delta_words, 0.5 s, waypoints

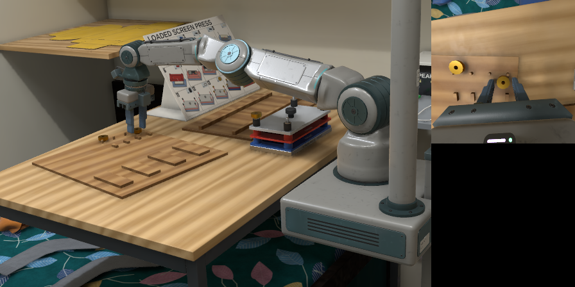R -278 590 1911, -10 99 9, 62 -1 78, 39. Base. Camera 1461, -2 33 94, 100 7 0

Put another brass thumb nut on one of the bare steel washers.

R down 6 tipaway 0 B500500500
